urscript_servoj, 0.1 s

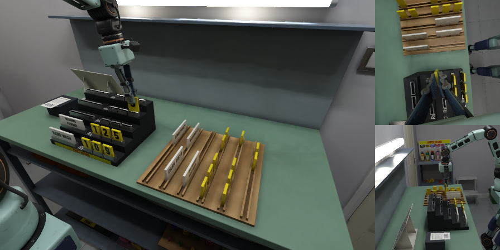R joints -40 21 -37 98 2 65 84, 499 34 224, 2 -18 -98, -99 -16 1, 7. Torso joints 372. Base. Camera -7 -391 505, 78 32 -53, 39 -92 1
servoj([-0.6932, 0.3622, -0.6458, 1.7145, 0.0417, 1.1258, 1.4721])
rq_move(243)
set_torso([0.372])
set_base([0.000, 0.000, 0.0000])

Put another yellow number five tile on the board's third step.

servoj([-0.7817, 0.4148, -0.6830, 1.7441, 0.0970, 1.0952, 1.6351])
rq_move(255)
